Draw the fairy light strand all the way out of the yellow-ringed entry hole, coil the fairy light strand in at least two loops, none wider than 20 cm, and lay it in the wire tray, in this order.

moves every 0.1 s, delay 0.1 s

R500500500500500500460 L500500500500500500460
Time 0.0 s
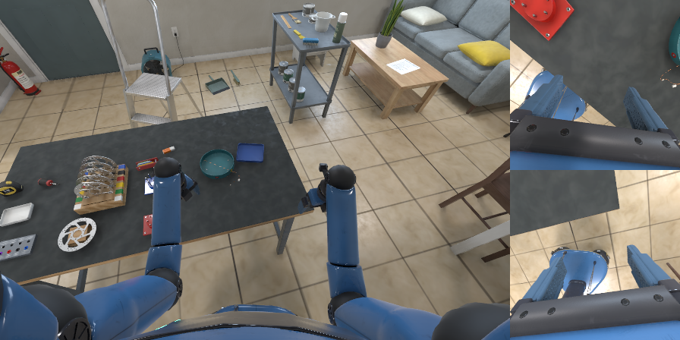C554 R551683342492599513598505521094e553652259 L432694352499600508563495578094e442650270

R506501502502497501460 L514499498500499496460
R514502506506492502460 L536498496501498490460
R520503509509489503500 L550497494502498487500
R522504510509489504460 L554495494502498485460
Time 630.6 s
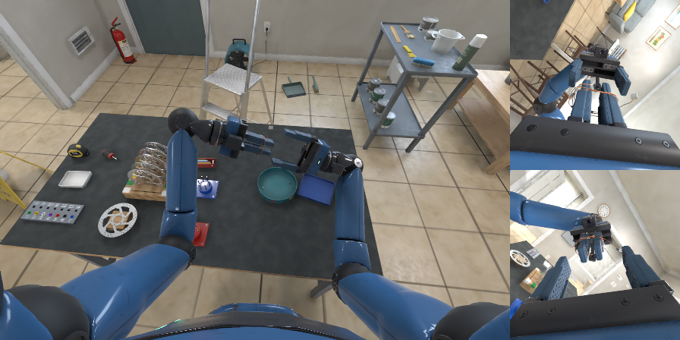C553 R514611355406466504532415541080e557645275 L509612354594534496533415542016e448639292

hold
hold
hold
hold
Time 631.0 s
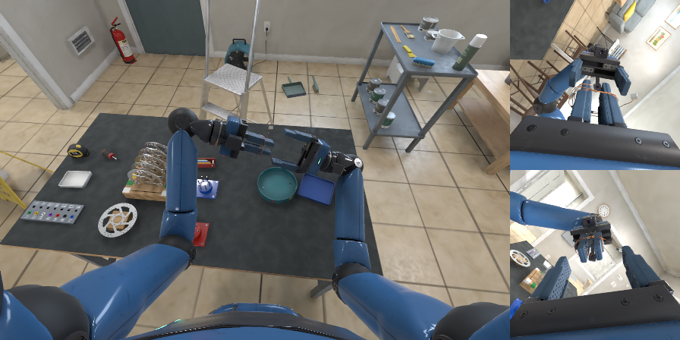C553 R514611355406466504532415541080e557645275 L509612354594534496533415542016e448639292

hold
hold
hold
hold
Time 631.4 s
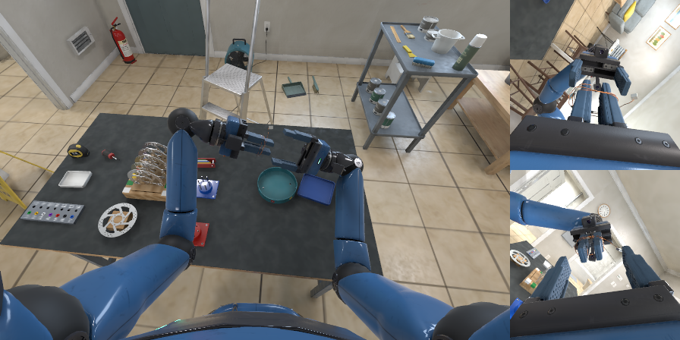C553 R514611355406466504532415541080e557645275 L509612354594534496533415542016e448639292

hold
hold
hold
hold
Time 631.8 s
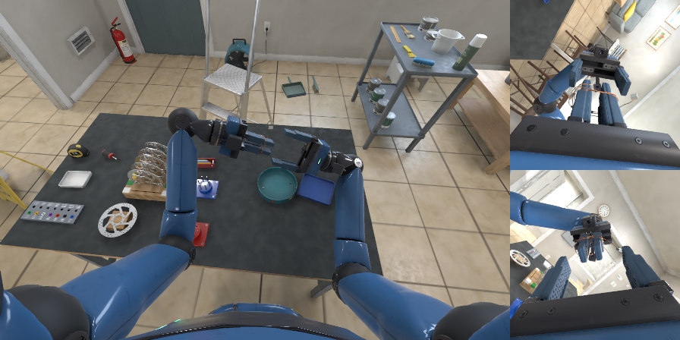C553 R514611355406466504532415541080e557645275 L509612354594534496533415542016e448639292

hold
hold
hold
hold
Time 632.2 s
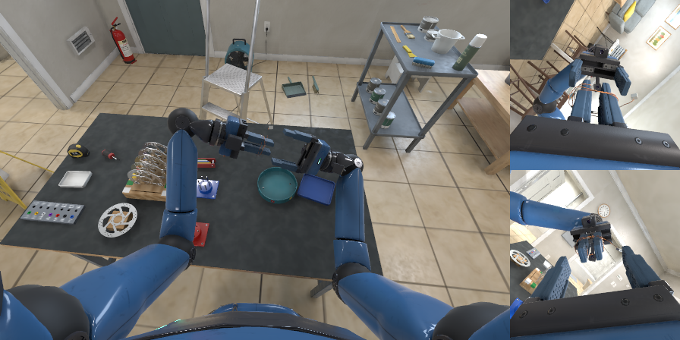C553 R514611355406466504532415541080e557645275 L509612354594534496533415542016e448639292

hold
hold
hold
hold
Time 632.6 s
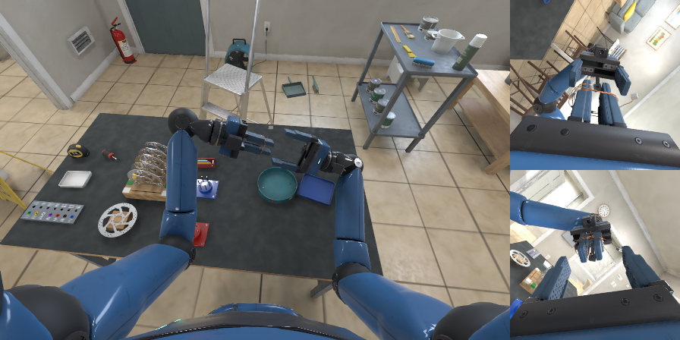C553 R514611355406466504532415541080e557645275 L509612354594534496533415542016e448639292

hold
hold
hold
hold
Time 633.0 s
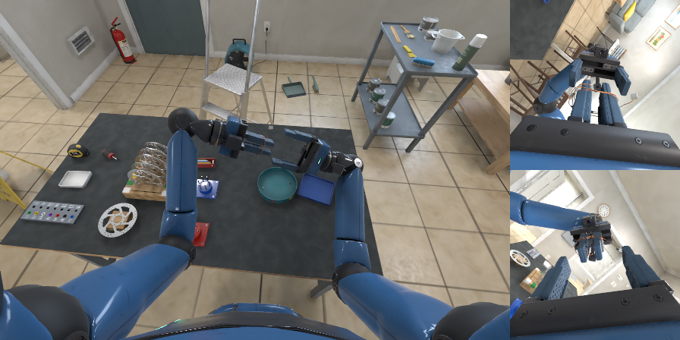C553 R514611355406466504532415541080e557645275 L509612354594534496533415542016e448639292

hold
hold
hold
hold
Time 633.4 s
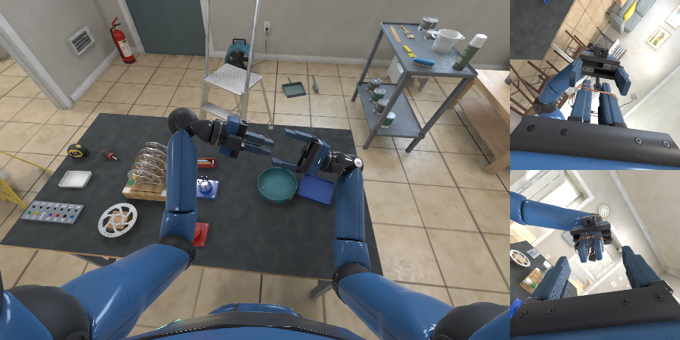C553 R514611355406466504532415541080e557645275 L509612354594534496533415542016e448639292

hold
hold
hold
hold
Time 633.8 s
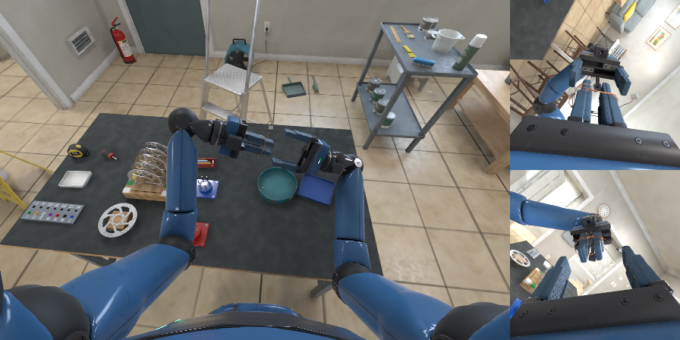C553 R514611355406466504532415541080e557645275 L509612354594534496533415542016e448639292

hold
hold
hold
hold
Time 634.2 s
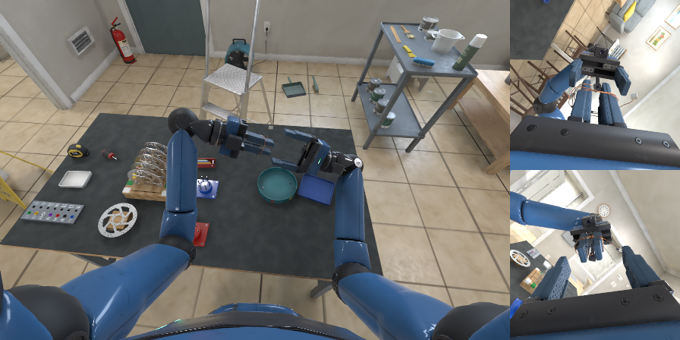C553 R514611355406466504532415541080e557645275 L509612354594534496533415542016e448639292

hold
hold
R497498491500500500490
R493495483
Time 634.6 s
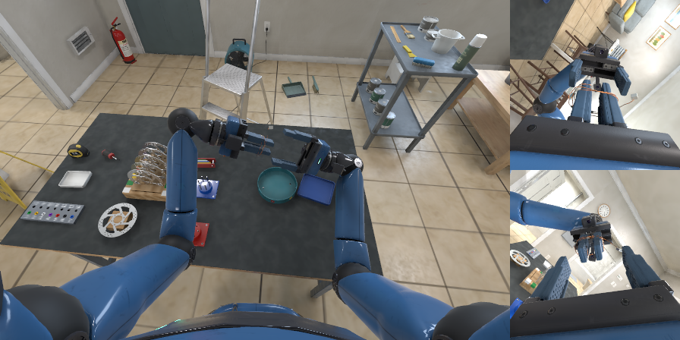C553 R514611355406466504532415541080e557645275 L509612354594534496533415542016e448639292

R488493482
R484492486
R481493493
R480493499
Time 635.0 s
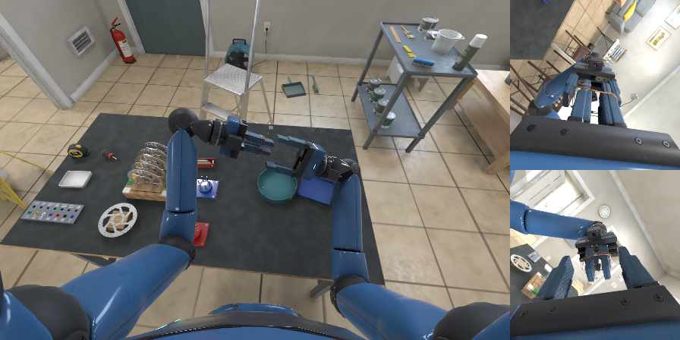C553 R508608348406466504532415541070e555647269 L509612354594534496533415542016e448639292

R479492501
R481493502
R488498504
R495502507
